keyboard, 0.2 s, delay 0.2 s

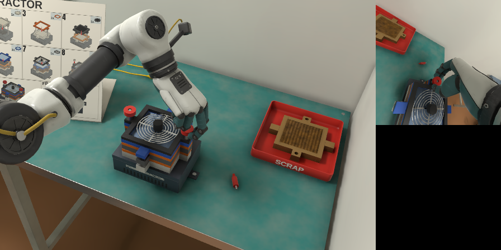R 31 588 616, 0 100 0, 78 0 -63, 19, tips 16 31 124, 24 64 125, 6 65 125, -10 43 56, -22 42 51. Base. Camera 733, 4 69 73, 100 -6 0

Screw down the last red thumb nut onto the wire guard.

> q18 z7 thumb 0 -6 1 index 0 5 0 middle 0 6 1
